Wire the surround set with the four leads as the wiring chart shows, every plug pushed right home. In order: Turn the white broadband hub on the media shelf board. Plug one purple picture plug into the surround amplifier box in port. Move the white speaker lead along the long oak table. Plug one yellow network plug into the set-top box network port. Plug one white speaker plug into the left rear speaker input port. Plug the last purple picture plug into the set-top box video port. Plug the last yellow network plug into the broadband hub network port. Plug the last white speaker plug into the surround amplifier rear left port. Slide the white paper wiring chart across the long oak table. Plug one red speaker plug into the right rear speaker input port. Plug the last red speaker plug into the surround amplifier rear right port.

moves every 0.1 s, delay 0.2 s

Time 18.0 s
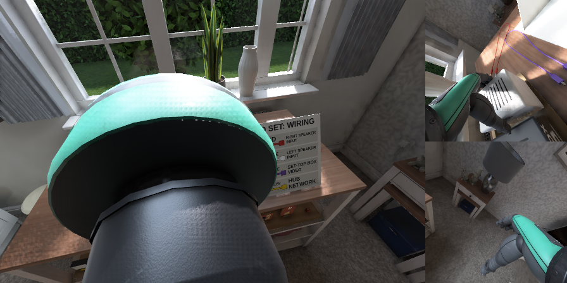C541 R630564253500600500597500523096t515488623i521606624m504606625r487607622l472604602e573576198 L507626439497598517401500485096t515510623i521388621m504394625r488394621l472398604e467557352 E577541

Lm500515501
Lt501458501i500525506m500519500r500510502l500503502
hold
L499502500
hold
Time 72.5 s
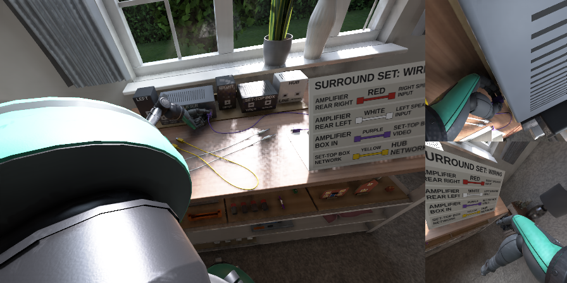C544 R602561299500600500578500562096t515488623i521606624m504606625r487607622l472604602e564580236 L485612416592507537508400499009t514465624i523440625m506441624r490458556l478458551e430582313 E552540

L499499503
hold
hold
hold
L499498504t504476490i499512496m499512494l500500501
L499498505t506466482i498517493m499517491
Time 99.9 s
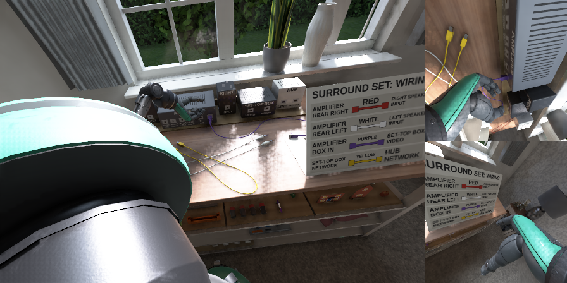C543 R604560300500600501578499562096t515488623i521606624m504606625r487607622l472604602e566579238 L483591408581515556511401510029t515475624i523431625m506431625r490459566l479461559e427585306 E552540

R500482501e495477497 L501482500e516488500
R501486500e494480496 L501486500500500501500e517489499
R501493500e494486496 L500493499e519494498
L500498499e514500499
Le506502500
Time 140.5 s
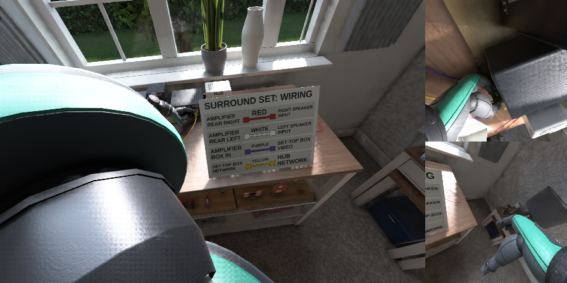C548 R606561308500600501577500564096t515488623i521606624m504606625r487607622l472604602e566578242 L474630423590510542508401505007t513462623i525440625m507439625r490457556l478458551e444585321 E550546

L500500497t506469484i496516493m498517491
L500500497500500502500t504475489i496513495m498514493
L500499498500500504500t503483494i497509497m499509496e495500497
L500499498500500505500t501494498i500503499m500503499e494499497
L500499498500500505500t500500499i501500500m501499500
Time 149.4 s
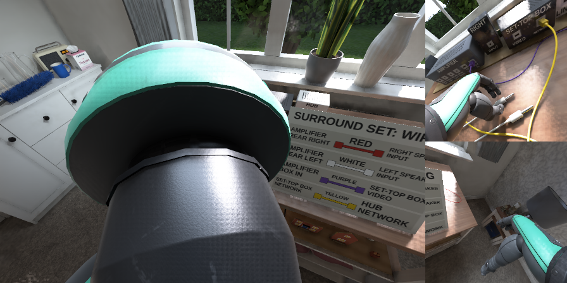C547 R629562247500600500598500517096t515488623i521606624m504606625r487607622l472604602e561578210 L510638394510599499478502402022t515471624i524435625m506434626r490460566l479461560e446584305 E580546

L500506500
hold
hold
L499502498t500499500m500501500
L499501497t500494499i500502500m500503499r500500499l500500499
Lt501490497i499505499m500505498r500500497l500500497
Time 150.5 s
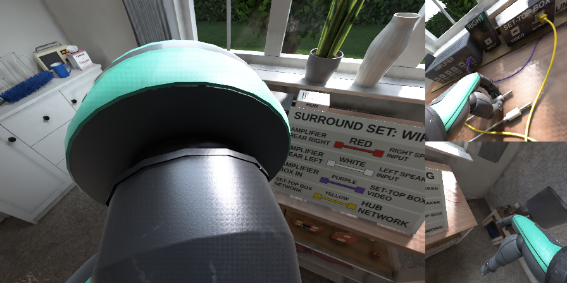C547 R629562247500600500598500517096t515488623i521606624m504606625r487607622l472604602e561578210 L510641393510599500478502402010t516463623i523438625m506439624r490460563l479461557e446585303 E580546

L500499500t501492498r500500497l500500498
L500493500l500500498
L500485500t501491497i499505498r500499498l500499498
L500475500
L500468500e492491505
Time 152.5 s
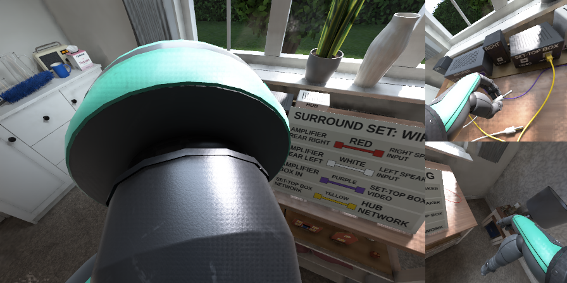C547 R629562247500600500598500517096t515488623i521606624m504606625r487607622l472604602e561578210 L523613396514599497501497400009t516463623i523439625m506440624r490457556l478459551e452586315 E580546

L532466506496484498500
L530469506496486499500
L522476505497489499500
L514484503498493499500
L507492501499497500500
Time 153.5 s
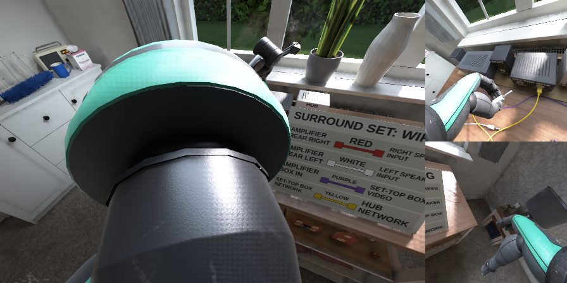C547 R629562247500600500598500517096t515488623i521606624m504606625r487607622l472604602e561578210 L542593400519598495533489406009t516463623i523439625m506440624r490457556l478459551e476582339 E580546

B491506502
B484512504
B478517506
B473521507
B468524508
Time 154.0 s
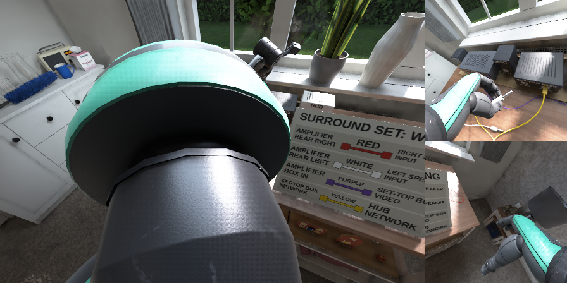C547 R628562247500600501598500517096t515488623i521606624m504606625r487607622l472604602e561578210 L542592400519598495533489406009t515463623i523439625m506440624r490457556l478459551e477582339 E580546

B464526509
B462528510
B461529510
B460529510
B462528509
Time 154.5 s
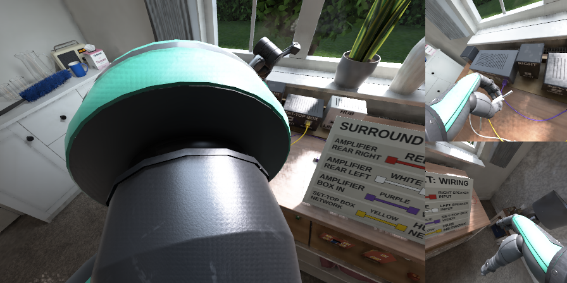C547 R629562247500600501598500517096t515488623i521606624m504606625r487607622l472604602e561578210 L542593400519598495533489406009t515463623i523439625m506440624r490457556l478459551e476582339 E580546

B465526509
B469523508
B474519507
B480515505
B487510503
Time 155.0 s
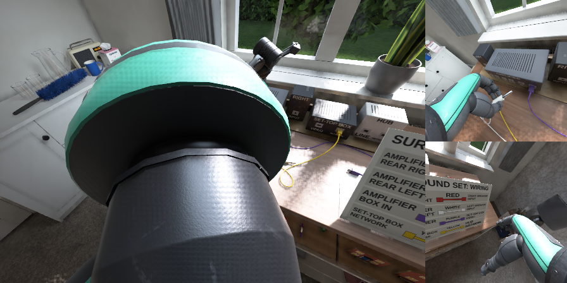C547 R629562247501600500598499517096t515488623i521606624m504606625r487607622l472604602e562578210 L542593400519598495533488406009t515463623i523439625m506440624r490457556l478459551e477582339 E580546

B494505501
B496503501
B493506502
B488512504
B482517505
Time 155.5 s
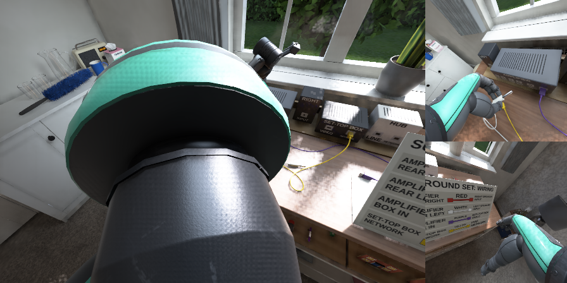C547 R628562247500600501598500517096t515488623i521606624m504606625r487607622l472604602e561578210 L542593400519598495533489406009t515463623i523439625m506440624r490457556l478459551e476582339 E580546

B477522507
B473526508
B470528509
B468530509
Li500504500m500506498 B466532510
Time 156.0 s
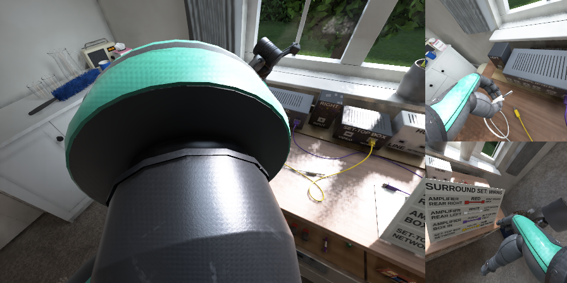C547 R629562247500600500598500517096t515488623i521606624m504606625r487607622l472604602e563578208 L542593400519598495533489406009t515463623i523439625m506440624r490457556l478459551e478582338 E580546

B466532510
B467531510
Lt500489496i499505498m500507497 B469530509
B471527508
B475523507
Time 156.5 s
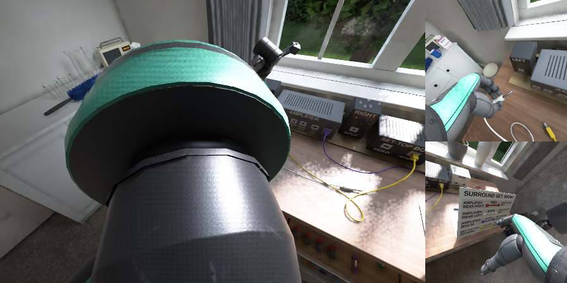C547 R629562247500600500598500517096t515488623i521606624m504606625r487607622l472604602e561578210 L542593400519598495533488406009t515463623i524439625m506440625r490457556l478459551e476582339 E580546

B480519506
B486514504
B491508502
hold
hold
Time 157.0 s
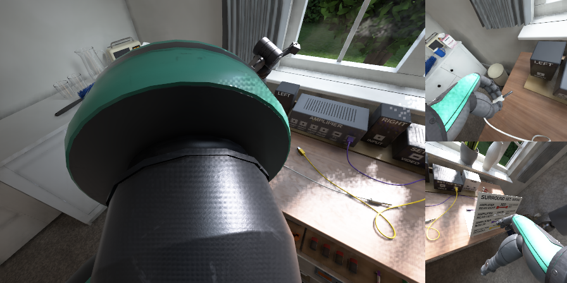C547 R629562247501600500598499517096t515488623i521606624m504606625r487607622l472604602e562578209 L542593400519598494533488406008t515463623i523439625m507440625r490457556l478459551e477582338 E580546

hold
hold
hold
hold
hold
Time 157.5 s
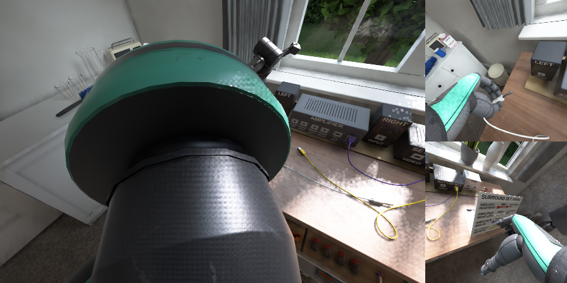C547 R629562247500600500598500517096t515488623i521606624m504606625r487607622l472604602e561578210 L542593400519598495533489406008t515463623i523439625m507440625r490457556l478459551e476582339 E580546

Lt501489496
hold
hold
hold
R500501500 L500501500
R500504500e506504491 L500504500e507510496
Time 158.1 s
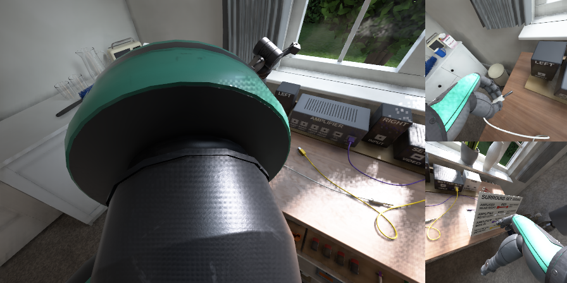C547 R629562247500600500598500517096t515488623i521606624m504606625r487607622l472604602e561578210 L542593400519598495533489406008t515463623i523439625m507440625r490457556l478459551e476582339 E580546

R500509500e511508485 L500508500e512519493
R501514499e513513484 L500513499e513524493
R502516499e513516486 L500516499e513526493
R501519500e514519486 L500520500500500501500e513529493
R500521500e514521486 L500521500e513530494
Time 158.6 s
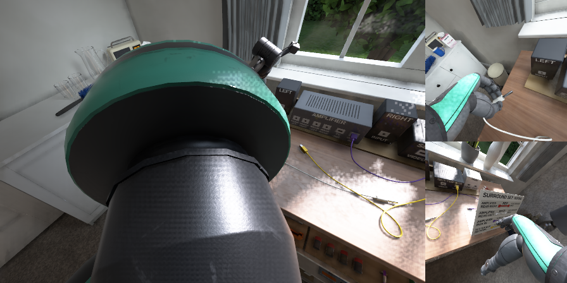C547 R627563247500600500598500517096t515488623i521606624m504606625r487607622l472604602e563577205 L540593400519598495533489406008t515463623i523439625m507440625r490457556l478459551e478584336 E580546

R500524500500500501500e513522486 L500524500e513531493
R500524500e516520480 L500525500e513531492
R500524500e521515471 L500524500e512530492
R500522499e522511470 L500522499e511528494
R501520499e520510476 L500519500e511527496
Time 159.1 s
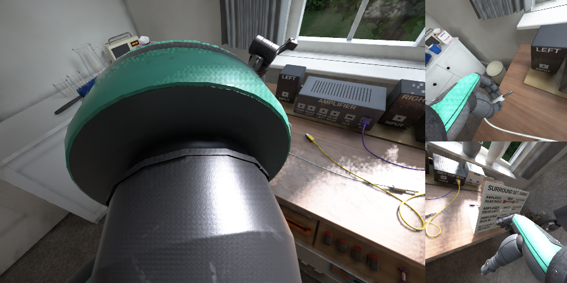C547 R623563246500600500598500517096t515488623i521606624m504606625r487607622l472604602e565576195 L536594399518598495533489406008t515463623i523439625m507440625r490457556l478459551e480588331 E580546

R500520499e518511479 L500520500e512528495
R500520500e517512482 L500520500e513528496
R500517500501500500500e517512486 L500518500e513528497
R500514500e516512490 L499515500e514527499
R499510499e514510493 L499512499e514523499
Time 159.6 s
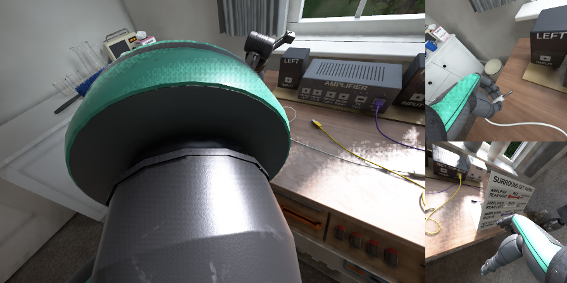C547 R617563245500600500598500518096t515488623i521606624m504606625r487607622l472604602e570570182 L530593398518598495533489406008t515463623i523439625m507440625r490457556l478459551e480591327 E580546

R499506500e511503493 L500508499e513516498
Re508495490 L500503500e512509496
R499499500 Le508503497
Lt502489497m499508497
R499501500500500500500
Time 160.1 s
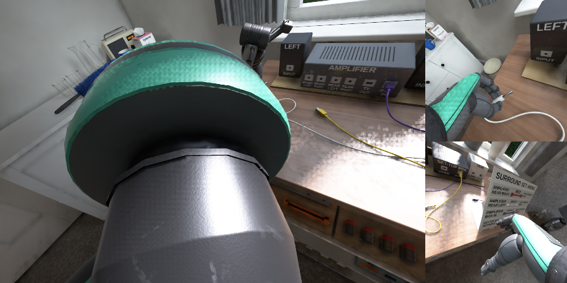C547 R613558245500600500598500518096t515488623i521606624m504606625r487607622l472604602e573564176 L526589397519598495533489406008t515463623i523439625m507440625r490457556l478459551e483594325 E580546

R500502500
hold
E491495
E467479
E434458
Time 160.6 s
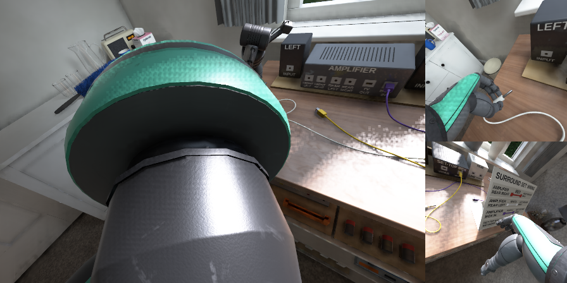C547 R613559245500600500598500518096t515488623i521606624m504606625r487607622l472604602e574564176 L525589397519598495534489407008t516464624i523439625m506441625r490457556l478459551e484594325 E579546

E405439
E392430
E400435
Lt500488496i499504499m500506497 E427453
hold
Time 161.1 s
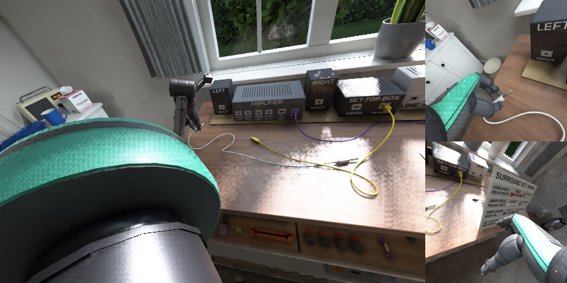C538 R600561283500600500583500555096t515488623i521606624m504606625r487607622l472604602e591567205 L460592389519598503568489427008t516464624i523439625m506441625r490457556l478459551e450596307 E557532

hold
hold
hold
hold
hold
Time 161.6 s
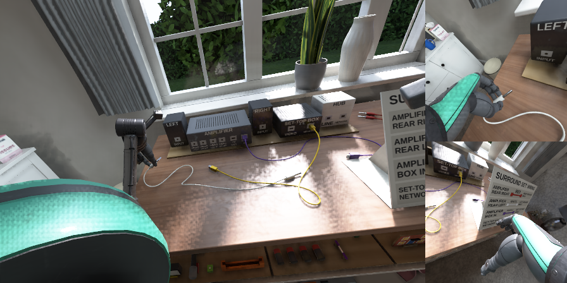C533 R588562300500600500571500570096t515488623i521606624m504606625r487607622l472604602e594568221 L429593376518598506581489442008t516464624i523439625m506441625r490457556l478459551e436598293 E546525

hold
Le490497497
Le474491494
Lt499488496e464486493
L500499500500500499500e463482493
Le464479493
Le465477494
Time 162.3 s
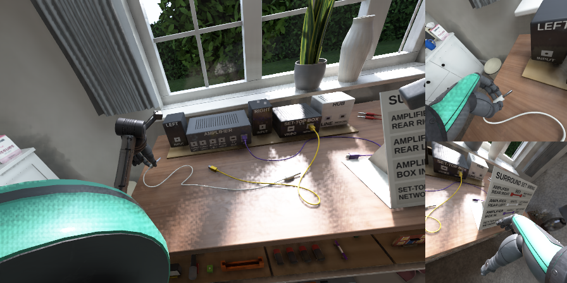C533 R588562300500600500571500570096t515488623i521606624m504606625r487607622l472604602e594568221 L429593376518598506581489442008t516463624i523439625m506441625r490457556l478459551e427594291 E546525

Le467475494
L500499500e469473495
L500498500e471470496
L500499500e473469496
Le476467497
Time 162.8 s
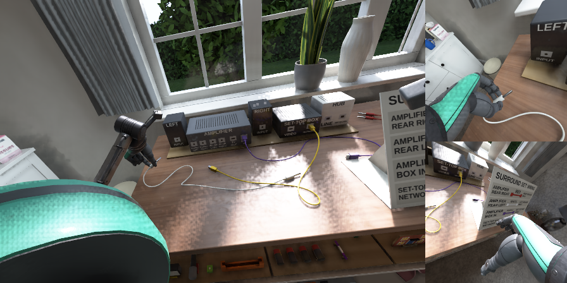C533 R588562300500600500571500570096t515488623i521606624m504606625r487607622l472604602e594568221 L429593376518598506581488442008t516463624i523439625m506441625r490457556l478459551e406578288 E546525

L500499500e479467498
L500499500501500500500e481466498
Le484466499
L501499500e487466501
Le489466501
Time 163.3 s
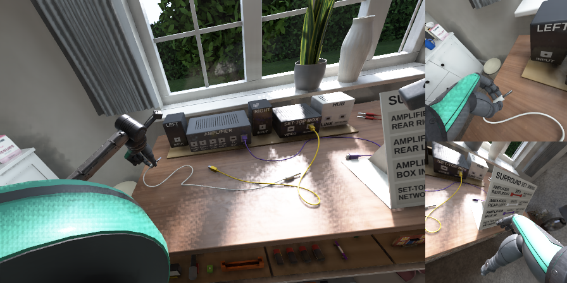C533 R588563300500600500571500570096t515488623i521606624m504606625r487607622l472604602e594568221 L429593376518598507581489442008t516463624i523439625m506441625r490457556l478459551e395560287 E546525

Le492471501
Re502498499
hold
hold
hold
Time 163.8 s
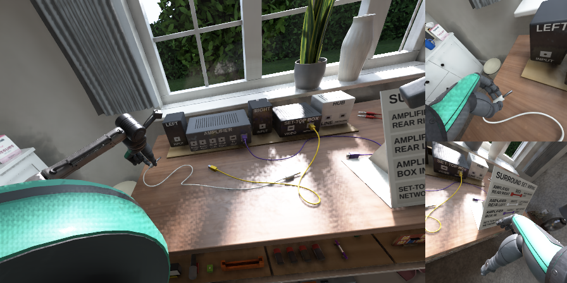C533 R588562300500600500571500570096t515488623i521606624m504606625r487607622l472604602e594568221 L429593376518598507581489442008t516463624i523439625m506441625r490457556l478459551e392549287 E546525

hold
L502500503499498499500
L505500505499495498500
L510500509499491498500e508506518
L514500513498487497500e512508525
L516500516498484496500t499488495i500504499
